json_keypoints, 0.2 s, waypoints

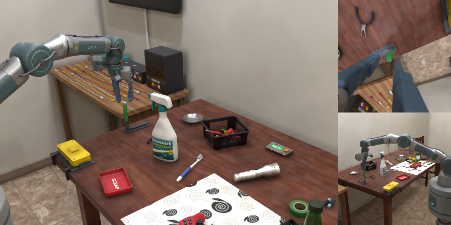R 696 -388 164, 11 0 -99, 1 100 0, 37. Base. Camera -770 -752 780, 90 9 -42, 8 -100 -5
{"arm": {"points": [683.2, -388.2, 283.1, 695.7, -416.9, 163.7, 696.4, -359.4, 163.8]}, "base": [0.0, 0.0, 0.000]}

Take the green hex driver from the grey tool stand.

{"arm": {"points": [683.9, -388.3, 283.4, 696.4, -416.9, 164.0, 697.1, -359.4, 164.1]}}
